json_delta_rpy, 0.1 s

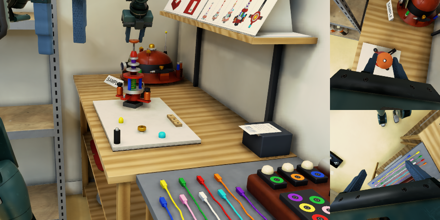R 381 -169 1176, 0 0 -100, 0 100 0, 110. L 248 714 1054, -24 43 -87, 87 49 0, 42. Base. Camera 659 -739 1273, -18 93 -32, 98 20 4

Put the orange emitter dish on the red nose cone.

{"left": {"position": {"x": -0.1, "y": 0.1, "z": -11.0}, "grip": 0.30}}
